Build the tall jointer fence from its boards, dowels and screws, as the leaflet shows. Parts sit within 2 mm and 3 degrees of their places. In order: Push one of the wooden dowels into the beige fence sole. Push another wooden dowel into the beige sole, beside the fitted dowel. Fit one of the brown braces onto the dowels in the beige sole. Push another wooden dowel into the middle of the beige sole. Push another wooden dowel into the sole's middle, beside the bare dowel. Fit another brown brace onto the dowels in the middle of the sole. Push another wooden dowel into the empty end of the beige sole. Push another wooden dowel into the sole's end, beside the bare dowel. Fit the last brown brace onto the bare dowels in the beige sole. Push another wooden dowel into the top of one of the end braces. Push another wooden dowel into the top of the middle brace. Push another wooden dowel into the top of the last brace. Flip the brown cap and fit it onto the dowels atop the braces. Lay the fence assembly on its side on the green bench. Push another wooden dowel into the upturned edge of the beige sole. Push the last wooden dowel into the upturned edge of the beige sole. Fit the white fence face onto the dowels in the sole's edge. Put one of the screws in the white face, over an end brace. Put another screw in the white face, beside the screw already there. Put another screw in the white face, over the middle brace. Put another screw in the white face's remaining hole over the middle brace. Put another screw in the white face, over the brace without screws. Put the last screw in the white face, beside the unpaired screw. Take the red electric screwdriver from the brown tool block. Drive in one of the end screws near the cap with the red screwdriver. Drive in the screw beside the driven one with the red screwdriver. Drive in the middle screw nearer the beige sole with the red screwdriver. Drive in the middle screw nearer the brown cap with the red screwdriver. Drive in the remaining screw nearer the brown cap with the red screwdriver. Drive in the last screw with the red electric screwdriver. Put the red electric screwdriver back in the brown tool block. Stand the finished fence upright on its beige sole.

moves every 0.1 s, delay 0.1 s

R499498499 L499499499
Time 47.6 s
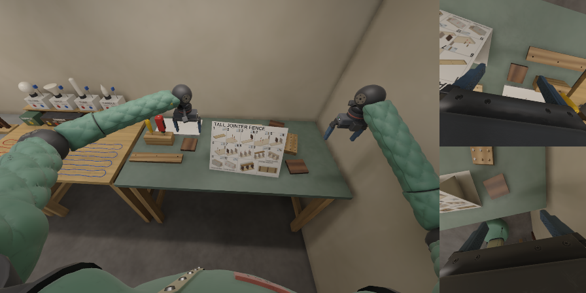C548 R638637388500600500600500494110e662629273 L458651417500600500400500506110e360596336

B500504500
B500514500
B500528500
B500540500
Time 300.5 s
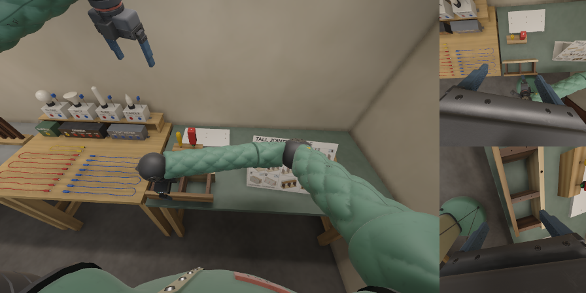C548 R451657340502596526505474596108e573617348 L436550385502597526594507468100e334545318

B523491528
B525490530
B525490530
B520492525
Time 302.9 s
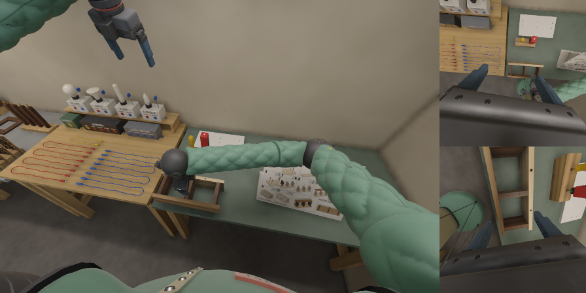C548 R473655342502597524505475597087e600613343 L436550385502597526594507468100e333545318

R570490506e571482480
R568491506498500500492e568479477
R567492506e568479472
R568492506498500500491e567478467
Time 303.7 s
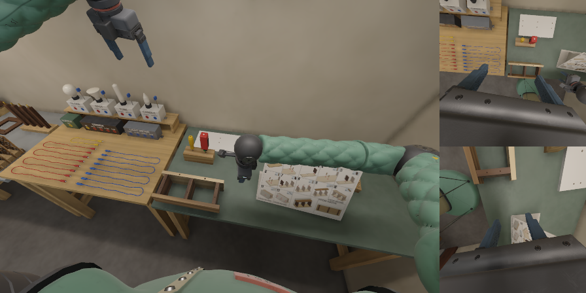C548 R526648347501598519505481598053e651598320 L435550385502597526594507468100e332545317

R569491506
R569491506498500499492
R569492506
R568492506498500500491e536471448
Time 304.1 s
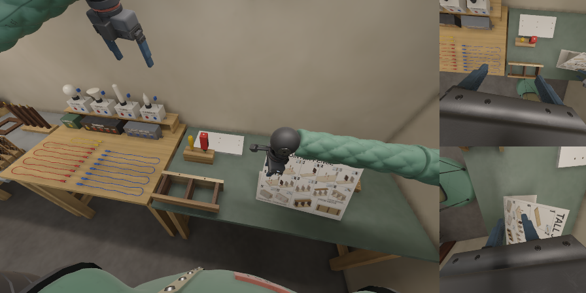C548 R558645351501599516505484599036e676584293 L435550385501597526594507468100e331545317

R569491506e532470448
R570490506498500500495
R568491506
R569491506498500500500
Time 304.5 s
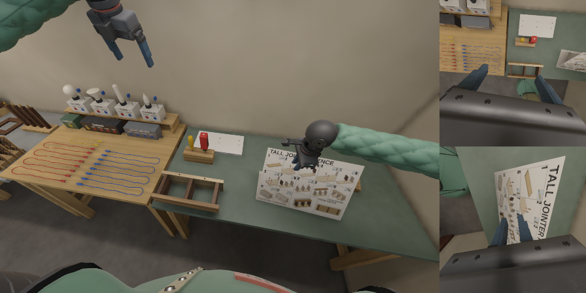C548 R583642354501599514505486599022e686574275 L435550385501597526594507468100e331545317

R568491506
R568491506498500500500
R568491506
R568491506498500499500
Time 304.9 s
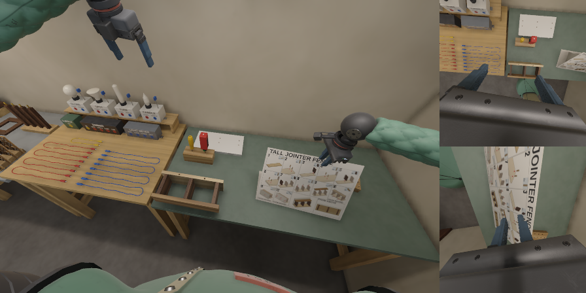C548 R612639357500599511505489599022e693565255 L435549386501597526594507468100e331545318

R567491506
R567493506498501500500
R568499506498501500500
R566508506
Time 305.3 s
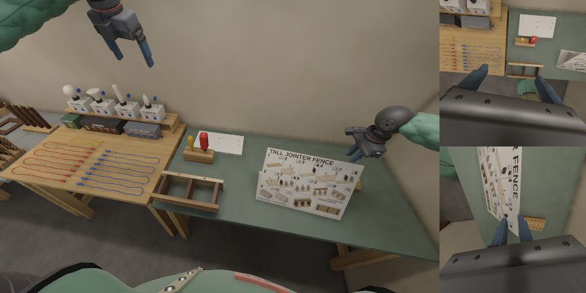C548 R644636360500600508505492600022e695559241 L435550386501597526594507468100e331545318

R562520505498500499500
R559531505498500499500
R550542504498500499500e499507515
R542551503498500500500e498510518
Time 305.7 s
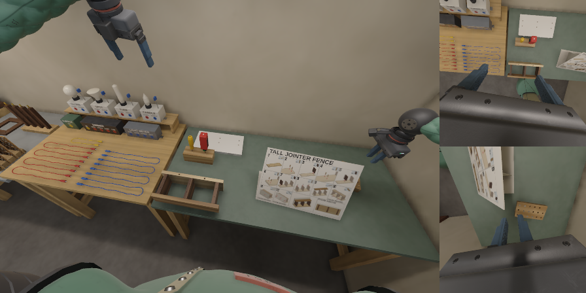C548 R670646363500600505505495600022e695559240 L435549386501597526594507468100e331546318

R533555504
R527560502499500499500
R524561501498500499500 L498499498
R523561501
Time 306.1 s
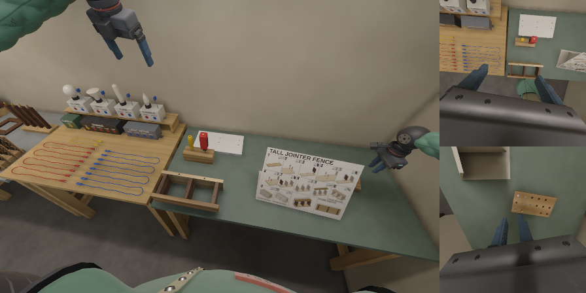C548 R684670364500600503505498600022e694565248 L435549386501597526594507468100e330545317

R519555501499500499500
R514548501
R506536501
R502524499
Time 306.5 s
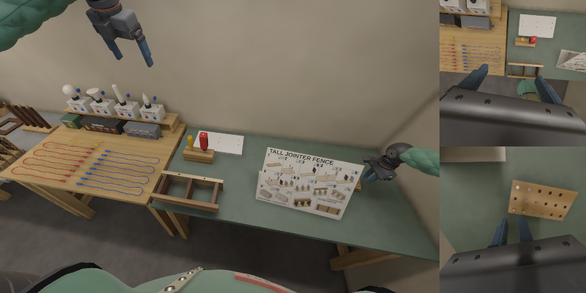C548 R692691365500600501505499600022e692572254 L435549385501597526594507468100e330545317

R499511499
hold
R498498499500500500500
R499498499
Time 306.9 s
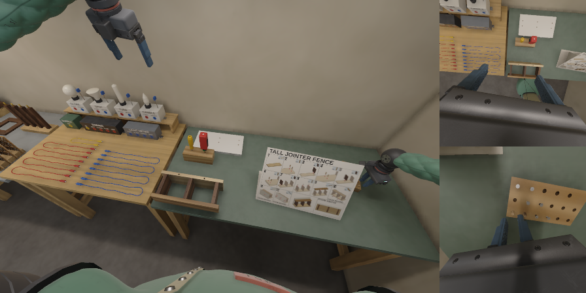C548 R692698365500600501505499600022e691575256 L434549385501597526594507468100e330545317

hold
hold
hold
hold
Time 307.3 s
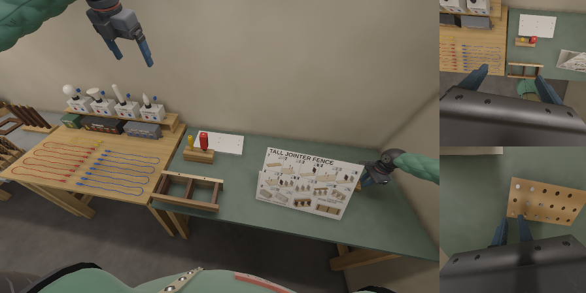C548 R693698365500600500505499600022e691575256 L435549385501597526594507468100e330545317

hold
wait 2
R498497500
hold
hold
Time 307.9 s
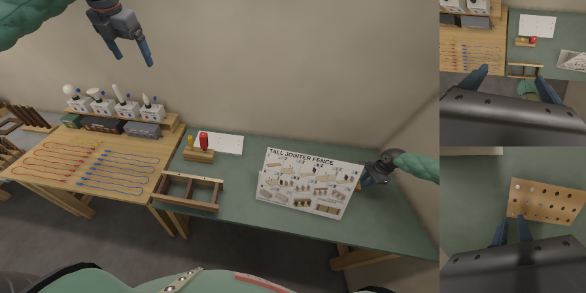C548 R692698365500600501505499600022e691575256 L435549385501597526594507468100e330545317

hold
R498504499
R497510500
R497513500
R498511500
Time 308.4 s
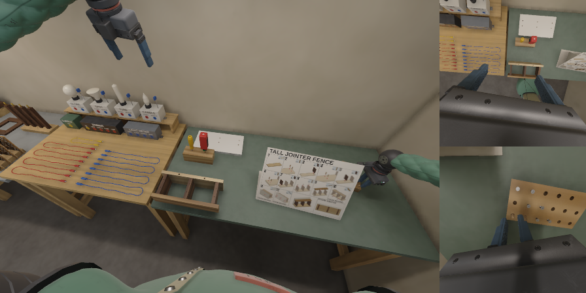C548 R692701366500600501505499600022e690577258 L435549385501597526594507468100e330545317

R499509499
R499508499
R499504499
R499500499
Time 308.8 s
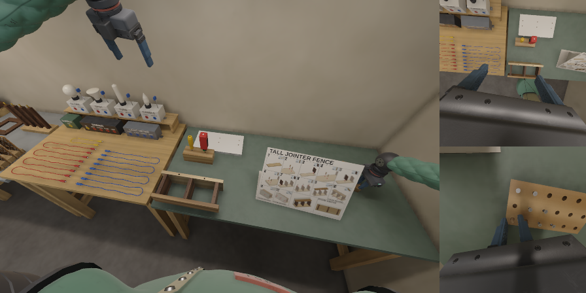C548 R692706366500600500505500600022e689579259 L435549385501597526594507468100e330545317

R499498499
R499498499500500500478
hold
hold
hold
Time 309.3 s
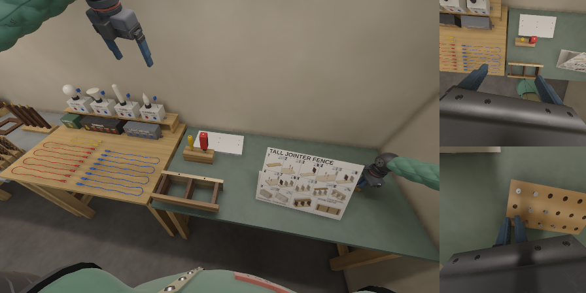C548 R692706366500600500505500600006e689579260 L435549385501597526594507468100e330545317

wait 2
R499490499
R499482499
R499477499
R498478499e501492503
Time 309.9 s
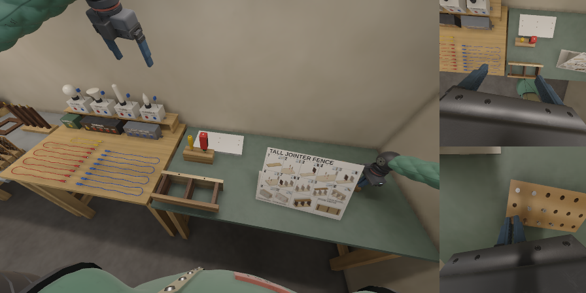C548 R692701366500600501505499600006e690577257 L435549385501597526594507468100e330545317

R496477503e500493505
R491477510
R483477520
R477474529
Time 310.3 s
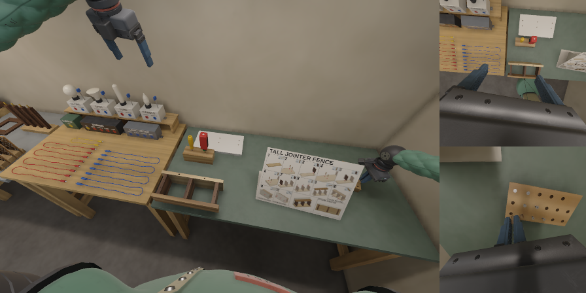C548 R690694368500600501505499600006e691574257 L435549385501597526594507468100e330545318

R470469538501500500500
R466466542
R462464544
R459464544501500499500
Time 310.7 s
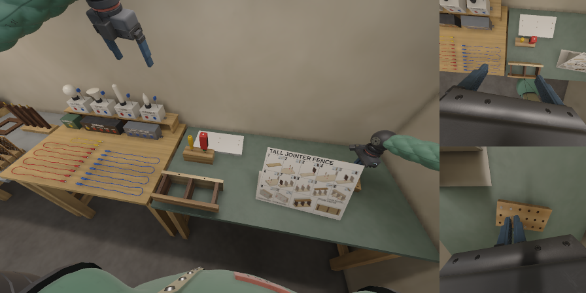C548 R679683382500600501505499600006e689575266 L435549386501597526594507468100e330545317

R454466540
R449471535e484502539
R442475530501500500500
R437479524
